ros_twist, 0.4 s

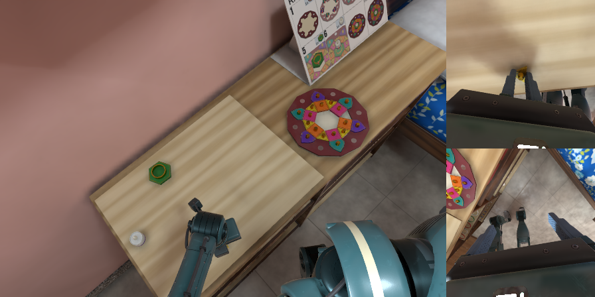R 371 -189 1053, 0 0 -100, 0 -100 0, 110. L 171 447 851, 1 0 -100, 30 -96 1, 20. Base. Camera 45 357 1668, 44 8 -89, -5 -99 -11

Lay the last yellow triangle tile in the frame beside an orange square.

right_twist: {linear: {x: 0.000, y: 0.000, z: 0.000}, angular: {x: 0.00, y: 0.00, z: 0.00}}
right_gripper: {position: 0.110}
left_twist: {linear: {x: 0.000, y: 0.000, z: -0.001}, angular: {x: 0.00, y: 0.00, z: 0.00}}
left_gripper: {position: 0.010}
cmd_vel: {linear: {x: 0.000, y: 0.000}, angular: {z: 0.000}}
